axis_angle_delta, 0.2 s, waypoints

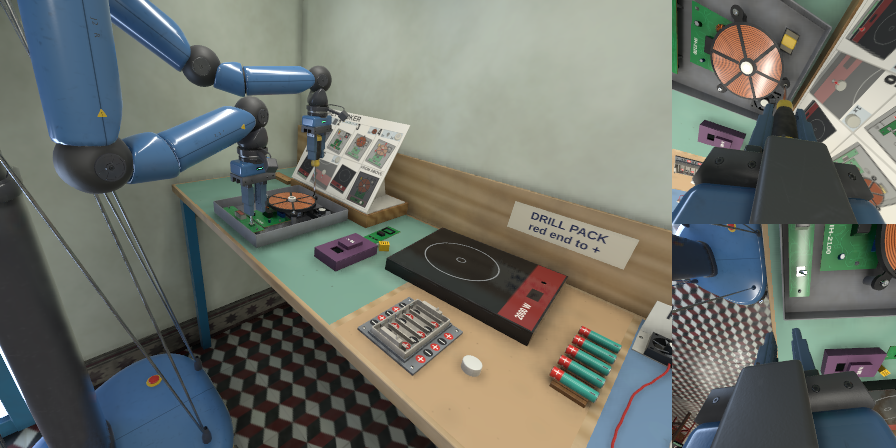R 348 -138 972, 0 0 -100, 99 15 0, 24. L 642 0 1044, 0 0 -100, 96 27 0, 30. Base. Camera -3 -820 1295, 61 66 -43, 76 -65 7

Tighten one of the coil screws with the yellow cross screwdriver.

right position: 0.2 -0.1 0.0; rotation: 0.09 1.00 0.02 0.1
left position: 0.0 0.0 -0.6; rotation: 0.00 0.00 -1.00 27.0; gripper: 0.0
base: 0.0 0.0 0.0
